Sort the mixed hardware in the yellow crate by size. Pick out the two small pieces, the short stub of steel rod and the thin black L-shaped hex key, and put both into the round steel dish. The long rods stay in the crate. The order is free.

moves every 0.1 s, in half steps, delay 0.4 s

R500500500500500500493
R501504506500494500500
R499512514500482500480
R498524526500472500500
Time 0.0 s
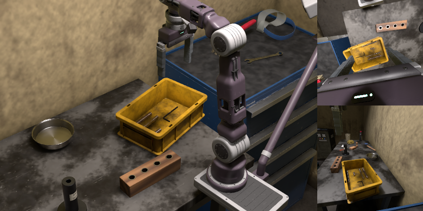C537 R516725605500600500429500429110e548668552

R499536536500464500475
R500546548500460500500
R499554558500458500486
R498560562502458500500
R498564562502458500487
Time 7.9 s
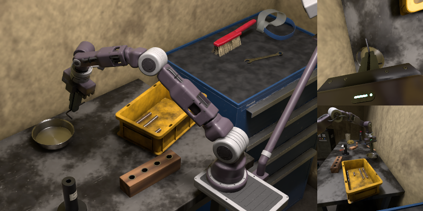C537 R424778615475596514574528439004e495705576

R480548496
R496526500
hold
R500500502
hold
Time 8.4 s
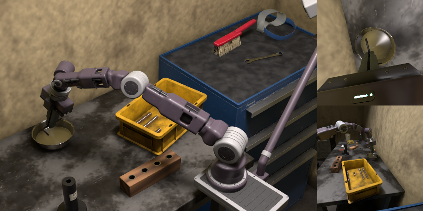C537 R408791609470594514572532439004e485721574

hold
R496514504
R495528507
R494538505
R498538502
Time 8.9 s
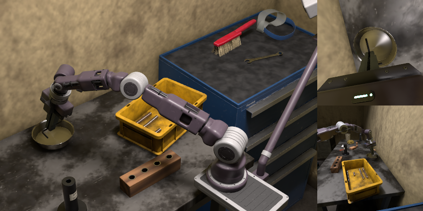C537 R408792609470594514572532439004e485721574

R500530500
R500518500500500500513
R500508500
hold
hold
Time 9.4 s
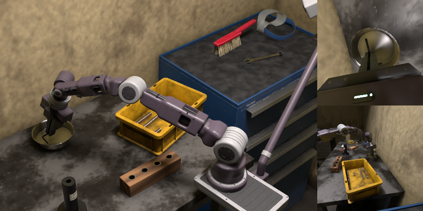C537 R407800610470594514572532439004e483726575

hold
hold
hold
hold
R500484500
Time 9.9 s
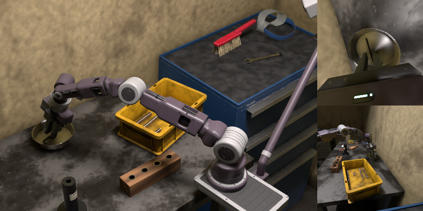C537 R407801610470594514572532439017e483726575

R504464500
R516440501500500498500
R534426503500500496500
R563424504497500492500
R587434506497500490504
R605450506497500488500
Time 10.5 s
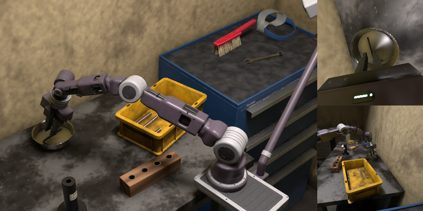C537 R408795610470594514572532439017e485722574

R611462506497500488512
R615474506497500488500
R619480507497500486516
R621488507497502486500
R619492507497502486500
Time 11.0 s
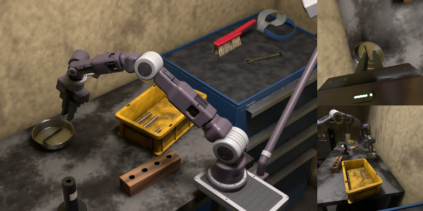C537 R427780611476596512574526439017e496704575

R619494507495500486500
R621496507495500486500
R621502507495500488500
R619508505495500488500
R617516505493500489500
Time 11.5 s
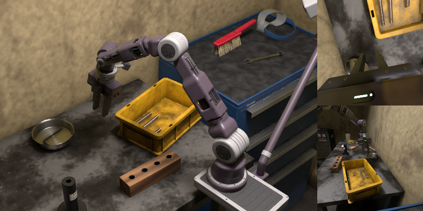C537 R459776613486599510576517437033e516685574

R613528506493500489500
R607546508493500489500
R591564506493500491500
R562574502493500493500
R536574501493500495500e477526534
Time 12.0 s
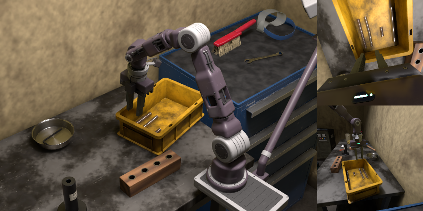C537 R489779615494600505577508437033e529678574

R516560501
R504540502
R500520500
R500508500
hold
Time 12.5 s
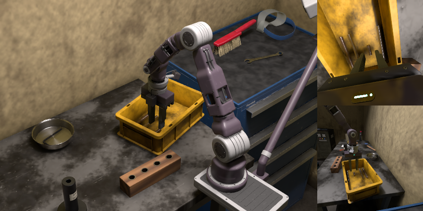C537 R503796616499600499577500437033e528683581

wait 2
R498512502
R496524502
R496528502
R498522500
R500512500
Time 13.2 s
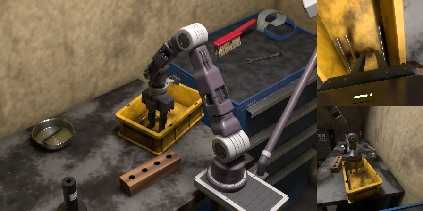C537 R503798616499600500577500437033e526684583

hold
hold
R500500500500500500466
hold
hold
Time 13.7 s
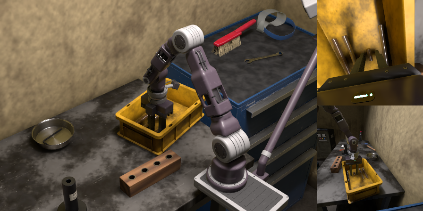C537 R502804616499600500577500437033e524687585

hold
hold
hold
hold
hold
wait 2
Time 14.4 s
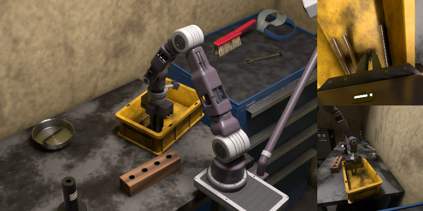C537 R502804616499600500577500437013e524687585

R500486500
R498466500
R494440501502500500500
R484420499504500502500
R461410496504500504500
R439412494504500504500
R417430490503500506500
R399450489503500506500
R386470486503500508500
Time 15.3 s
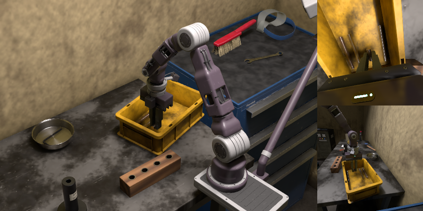C537 R500790616499600502577502437013e529680577

R384484487505500508500
R382496487505500510500
R380502487503500510500
R380506487503500510500
R380508487503500510500
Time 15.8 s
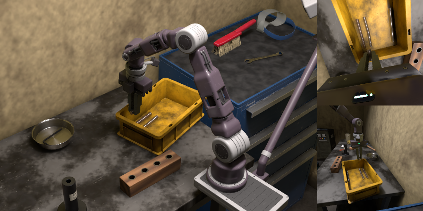C537 R477776613494600505577507437013e522682574

R380512487503500510500
R380518489503500512500
R384526489503500512500
R388534488503500510500
R401548489501498508500
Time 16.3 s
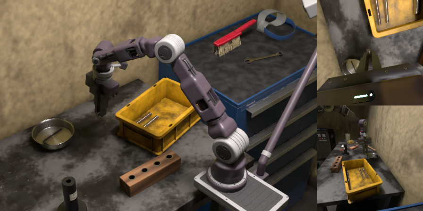C537 R447777610488599507576514437013e505694575

R419558493501498508500
R449556497501500506500
R474546498
R492526501
hold
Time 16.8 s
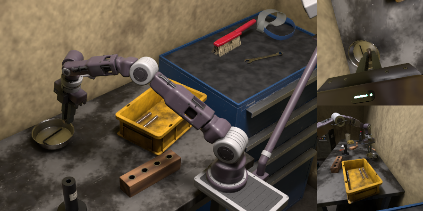C537 R421785607482598508576519437013e488715574

hold
hold
R498514500
R498530500
R500540500
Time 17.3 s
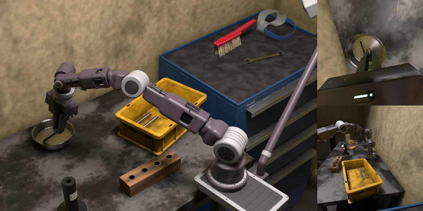C537 R416793607480598509575521437013e486720574

R500538500
R500528500
R500516500500500500511
hold
R500502500
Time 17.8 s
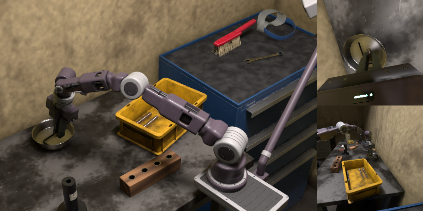C537 R416800607480598509575521437013e485722575

hold
hold
hold
hold
hold
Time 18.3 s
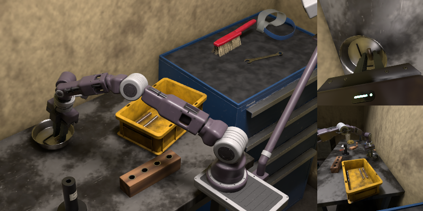C537 R416802607480598509575521437024e485723575

R500486500
R500470500
R504448500500500498500
R508432497498500496512
R515416493498500496500
R523410490498500496535
R533414485497500494500
R539432482497500492540
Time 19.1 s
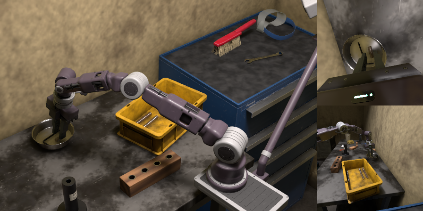C537 R416794607481598509575520437024e486720574

R537452483497500492527
R527472487497500494500
R516488495498500496500
hold
R502500500
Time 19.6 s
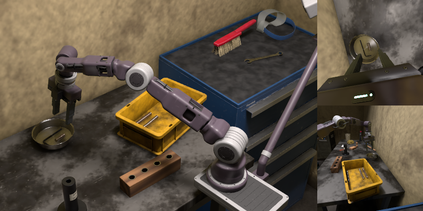C537 R423774603485599507576516437069e491709572

hold
hold
hold
hold
hold
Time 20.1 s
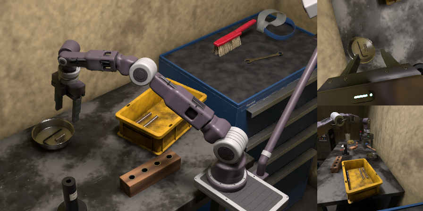C537 R426772602487599506576514437070e492707572

hold
hold
hold
hold
hold
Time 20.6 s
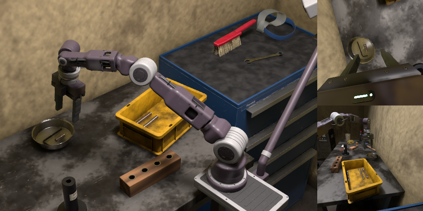C537 R426772602487599506576513437070e492707572

done
